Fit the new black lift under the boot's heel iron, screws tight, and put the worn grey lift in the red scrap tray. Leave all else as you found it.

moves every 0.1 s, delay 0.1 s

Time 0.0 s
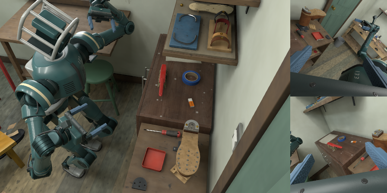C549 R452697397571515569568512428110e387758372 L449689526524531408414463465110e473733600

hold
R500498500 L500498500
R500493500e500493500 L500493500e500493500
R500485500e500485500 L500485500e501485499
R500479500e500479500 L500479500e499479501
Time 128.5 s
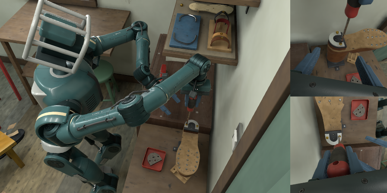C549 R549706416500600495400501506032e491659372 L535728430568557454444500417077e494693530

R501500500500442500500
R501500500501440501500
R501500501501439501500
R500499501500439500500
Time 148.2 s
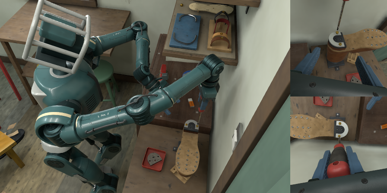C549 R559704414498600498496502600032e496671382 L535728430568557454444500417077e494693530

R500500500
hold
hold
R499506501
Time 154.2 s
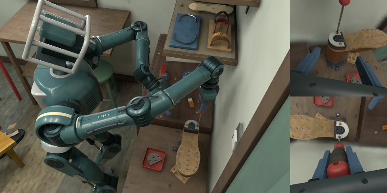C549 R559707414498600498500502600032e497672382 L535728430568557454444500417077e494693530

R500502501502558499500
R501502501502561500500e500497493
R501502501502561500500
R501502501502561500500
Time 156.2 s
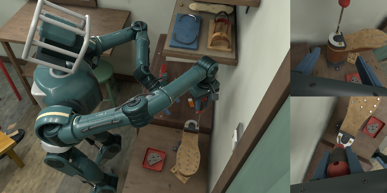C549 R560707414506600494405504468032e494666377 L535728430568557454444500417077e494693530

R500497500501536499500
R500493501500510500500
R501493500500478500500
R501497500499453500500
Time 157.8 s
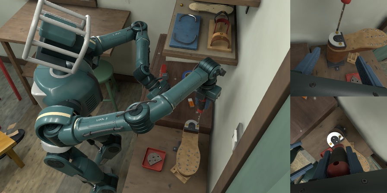C549 R560705414506600505583498445032e496669373 L535728430568557454444500417077e494693530

R499500500498439501500
R499499500498439501500
R499500500498440501500
R499500499498440500500
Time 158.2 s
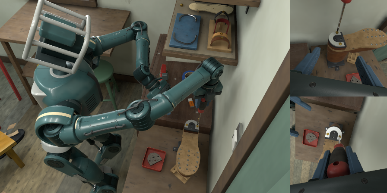C549 R560705414501600504598498520032e496671377 L535728430568557454444500417077e494693530

R500500499498439501500
R500500499498439501500
R500500500498438501500
R500499499498443501500
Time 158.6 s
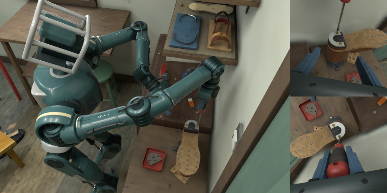C549 R559705414498600500537501593032e496672381 L535728430568557454444500417077e494693530

R500499499499464500500
hold
R500500500500498500500
hold
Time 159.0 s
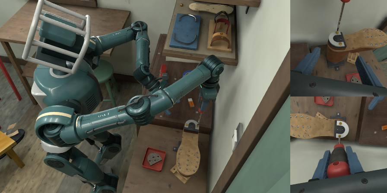C549 R559705414498600498495502600032e496672382 L535728430568557454444500417077e494693530

hold
R500505500500499500500
R500509500500503500500
R500507500501525500500
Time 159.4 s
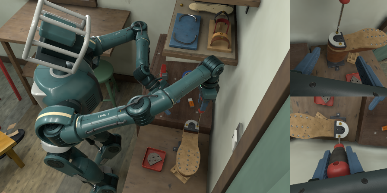C549 R559707414498600497494502600032e496672383 L535728430568557454444500417077e494693530

R500502501502547499500
R500502501502558499500e500497491
R500502501502561500500
R501502501502561500500
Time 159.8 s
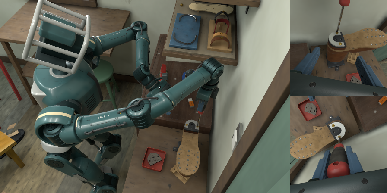C549 R559707414499600501557500582032e497672380 L535728430568557454444500417077e494693530

R500502501502561500500
R500502501503562499500
R500502501503562499500
R501502500503561500500
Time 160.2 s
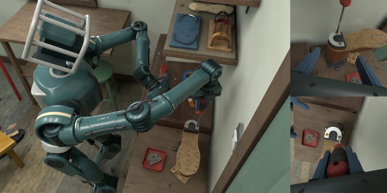C549 R560707414503600504600497507032e496671375 L535728430568557454444500417077e494693530

R501502501503561500500
R501502501503562500500
R500502501503561500500
R500502500503560500500
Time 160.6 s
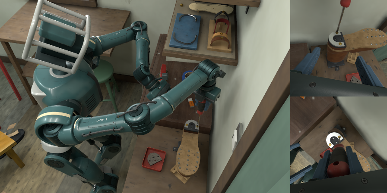C549 R560707414507600503568497427032e496670372 L535728430568557454444500417077e494693530

R500502500503561500500
R500502500503561500500e498494503
R500502501503562500500
R500502501503561500500
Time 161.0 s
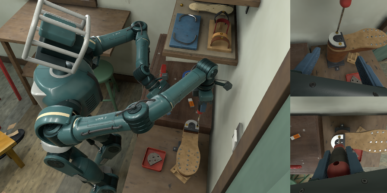C549 R560707414510600499487501401032e495668372 L535728430568557454444500417077e494693530

R500502501503561499500
R500502501502561499500
R500502500502561499500
R500502500503561499500
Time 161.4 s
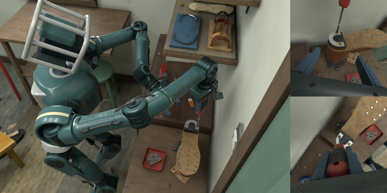C549 R560707414507600495415504448032e495666375 L535728430568557454444500417077e494693530

R500501500503558499500
R500497500501537499500
R500493501500510500500
R501492500500478500500
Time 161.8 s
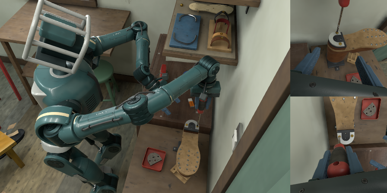C549 R560707414504600493401505510032e494666379 L535728430568557454444500417077e494693530

R501496500499453500500
R501500500498442500500
R501500501498439501500
R500500501498439501500
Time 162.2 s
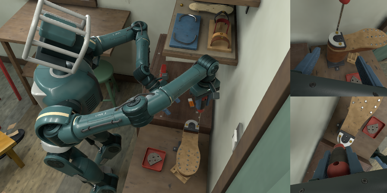C549 R560705414508600495415504447032e494666377 L535728430568557454444500417077e494693530

R500500501498439501500
R500500501498440501500
R500500501498440501500
R500500501499440501500
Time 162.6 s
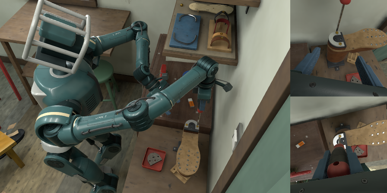C549 R560705414509600500488501401032e495667374 L535728430568557454444500417077e494693530

R499500500499439501500
R499500500498439500500
R499499501498439500500
R500500501498440501500
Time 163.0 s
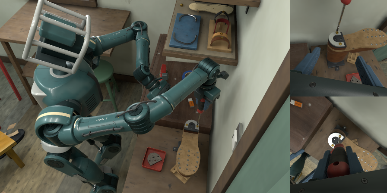C549 R560705414507600504570498428032e495669372 L535728430568557454444500417077e494693530

R499500501498440501500
R499500500498440501500
R499499499498440501500
R499500500498438501500
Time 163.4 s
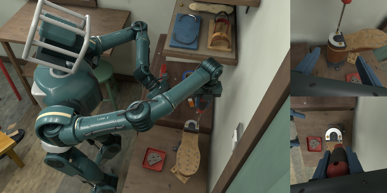C549 R560705414501600505600498508032e496671375 L535728430568557454444500417077e494693530

R499500500498439500500
R500500500498439500500
R500500499498439501500
R500500499498439501500
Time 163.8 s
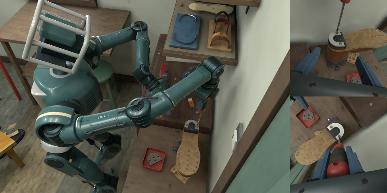C549 R559705414499600501556500583032e496671380 L535728430568557454444500417077e494693530

R500499499498443501500
R500499499499464501500
R500500500499486500500
R500500500
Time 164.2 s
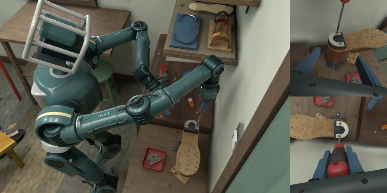C549 R559705414498600498495502600032e496672383 L535728430568557454444500417077e494693530

hold
hold
hold
R500505500
R499509500501504500500
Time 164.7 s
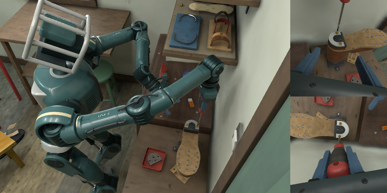C549 R559706414498600497494503600032e496672383 L535728430568557454444500417077e494693530

R499507500501524500500
R500502501502547500500
R500502501502558500500e500498495
R500502501502561500500
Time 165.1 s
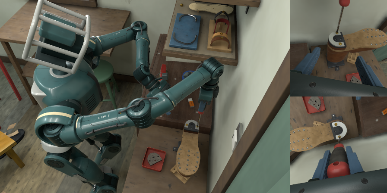C549 R559707414498600500538501592032e497673380 L535728430568557454444500417077e494693530

R500502501502561500500
R500502501502561500500
R500502501503561500500
R500502501503561500500
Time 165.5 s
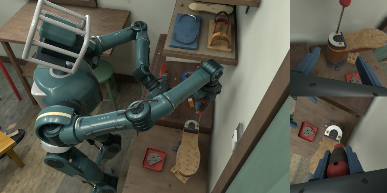C549 R560707414501600504596498529032e496672376 L535728430568557454444500417077e494693530

R501502501503561500500
R501502501503561500500
R501502501503561500500
R500502501503561500500
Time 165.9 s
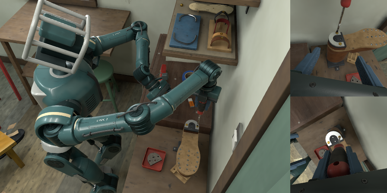C549 R560707414506600504582497443031e496670372 L535728430568557454444500417077e494693530

R500502501503561500500e498493498
R500502501503561500500
R500502501503560500500
R500502501503560500500
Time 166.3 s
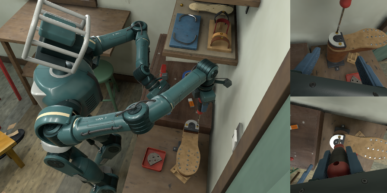C549 R560707414510600500508500400031e495668371 L535728430568557454444500417077e494693530

R500502501503561499500
R500502501503561499500
R500502500503561499500
R500502500503560499500
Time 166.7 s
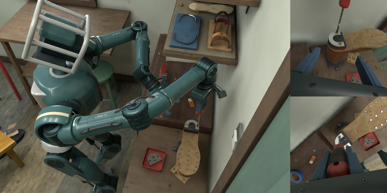C549 R560708414509600496428503431032e495666374 L535728430568557454444500417077e494693530

R500502500502560499500
R500501501502556499500
R501497500501537500500
R501493500500510500500
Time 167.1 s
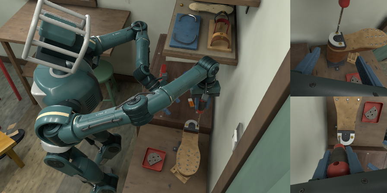C549 R560708414504600493400505506031e495666378 L535728430568557454444500417077e494693530

R501493500500478500500
R500496501499453500500
R500499500498441500500
R501500500498439500500
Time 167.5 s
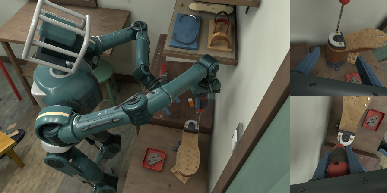C549 R560706414507600494406504466032e494666378 L535728430568557454444500417077e494693530

R501500501498440501500
R500500501498440501500
R500499501498439501500
R500499501499440501500
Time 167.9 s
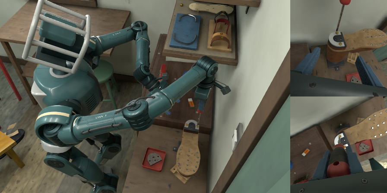C549 R560706414510600498466502406032e495666374 L535728430568557454444500417077e494693530

R500500501499439501500
R500501501498440500500
R499500501498440500500
R499499501498440501500
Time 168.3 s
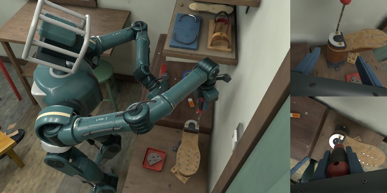C549 R560706414508600504552499415032e495668372 L535728430568557454444500417077e494693530

R499500500498439501500
R499500500498439501500
R499500500498439500500
R499500500498440501500
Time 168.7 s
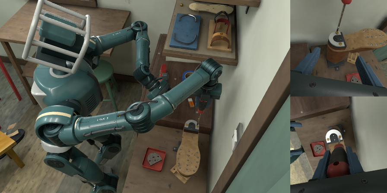C549 R560705414503600505599498487032e496670374 L535728430568557454444500417077e494693530

R499500500498439501500
R499500500498439501500
R499500499498439500500
R499500499498439501500
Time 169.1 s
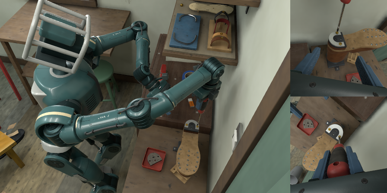C549 R559706414498600503573500568032e496671379 L535728430568557454444500417077e494693530

R500499499498439501500
R500499500498443501500
R500499499499464500500
hold
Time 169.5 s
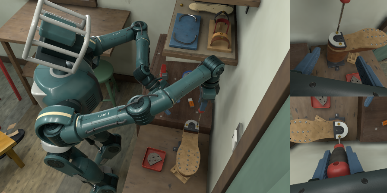C549 R559706414497600498499502600032e496672383 L535728430568557454444500417077e494693530

R500500500500498500500
hold
hold
R500505500
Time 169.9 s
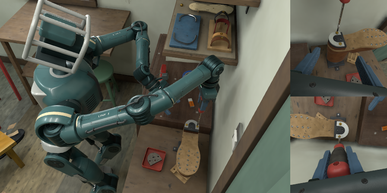C549 R559706414498600497494503600032e496672383 L535728430568557454444500417077e494693530

R500509500500504500500
R500507500501524500500
R500502501502546500500
R500502501502558500500
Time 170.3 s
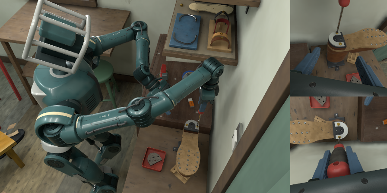C549 R559708414498600499518502598032e497673381 L535728430568557454444500417077e494693530

R500502501502560500500e499497490
R500502501502561500500
R500502501502561500500
R500502501502561500500
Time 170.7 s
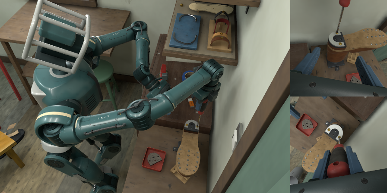C549 R560708414500600504587498549031e497672378 L535728430568557454444500417077e494693530

R500502501503561500500
R500502501503561500500
R500502501503561500500
R500502501503561500500
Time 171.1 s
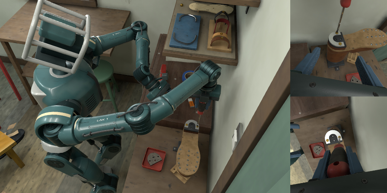C549 R560708414505600505593497463031e496671373 L535728430568557454444500417077e494693530

R500502501503560500500
R500502501503560500500
R500502501503561500500
R500502501503561500500
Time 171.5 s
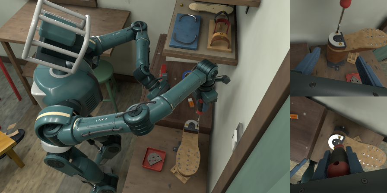C549 R560708414510600501530498405031e495669371 L535728430568557454444500417077e494693530

R500502500503560500500e498494506
R500502500503561499500
R500502501503561499500
R500502501503561499500
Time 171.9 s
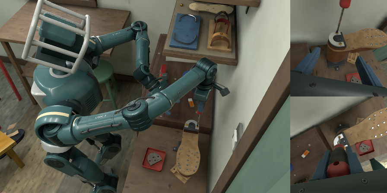C549 R560708414510599496445502417031e494666373 L535728430568557454444500417077e494693530

R500502500503561499500
R500502500503560499500
R500501501502556499500
R500497501501537499500
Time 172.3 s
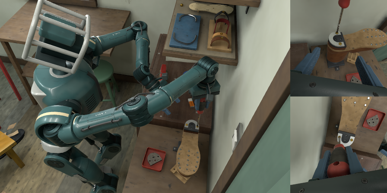C549 R560708413505600493401505489031e494666377 L535728430568557454444500417077e494693530

R501493501501510500500
R501492500500478500500
R500496500499453500500
R501499500498442500500
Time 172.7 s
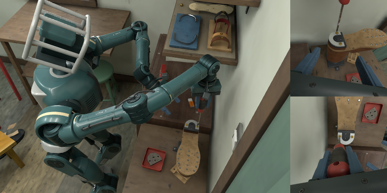C549 R560706414506600493401505488031e494666379 L535728430568557454444500417077e494693530

R501500500498440501500
R501500501498440501500
R500500501498439501500
R500500501498439501500
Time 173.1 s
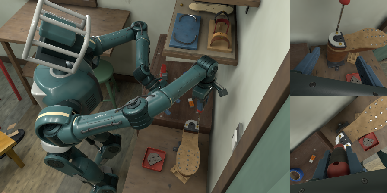C549 R560706414509600497447503415031e494666375 L535728430568557454444500417077e494693530

R500500501499440501500
R500500501499440501500
R500500501498439500500
R499500501498439500500
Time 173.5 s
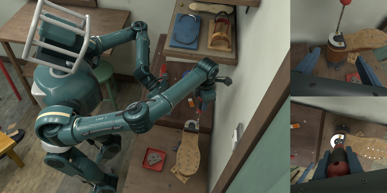C549 R560706414509600503532500405031e495668372 L535728430568557454444500417077e494693530

R499500501498440501500
R499500500498439501500
R499500501498439501500
R499499500498439501500
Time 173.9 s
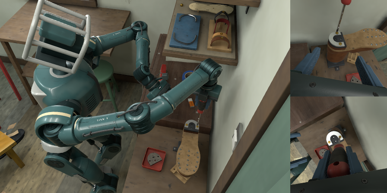C549 R560706415504600505594498465031e496670373 L535728430568557454444500417077e494693530

R499499500498440501500
R499500500498440501500
R499500500498439501500
R499500499498438500500
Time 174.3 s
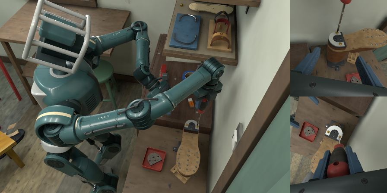C549 R559706415499600504592499540031e496671378 L535728430568557454444500417077e494693530

R499500499498439500500
R500500499498439501500
R500500499498444501500
R500499499499464501500
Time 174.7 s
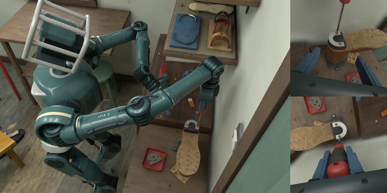C549 R559706414497600499516502599031e496672382 L535728430568557454444500417077e494693530

R500499499500486500500
hold
hold
R500505501
